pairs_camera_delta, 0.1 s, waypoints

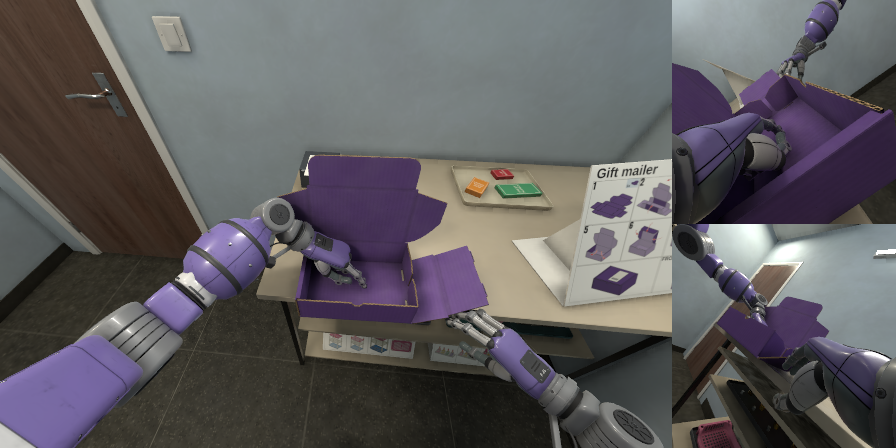R 257 237 530, -43 9 90, -43 -89 -11, 45, tips 15 35 124, 21 96 126, 4 95 126, -12 89 120. L 4 132 624, 15 70 69, -98 3 19, 0, tips 33 -78 94, 28 -109 121, 5 -40 64, -10 -37 59. Base. Camera 1359, 0 -70 -71

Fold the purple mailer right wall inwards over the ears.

R: position x=-4 y=-74 z=-24 rotation rx=-3.6 ry=-9.3 rz=-14.4 grip=+4 thumb thumb_x=+0 thumb_y=+0 thumb_z=+0 index index_x=+0 index_y=+0 index_z=+0 middle middle_x=+0 middle_y=+7 middle_z=-1 ring ring_x=+0 ring_y=+7 ring_z=+2 | L: position x=-2 y=+5 z=+5 rotation rx=+0.0 ry=-1.4 rz=+1.7 thumb thumb_x=+0 thumb_y=+0 thumb_z=+0 index index_x=-1 index_y=+10 index_z=+2 middle middle_x=+0 middle_y=-1 middle_z=+1 ring ring_x=+0 ring_y=+0 ring_z=+0 | base forward=+0 left=+0 turn_left=+0.0
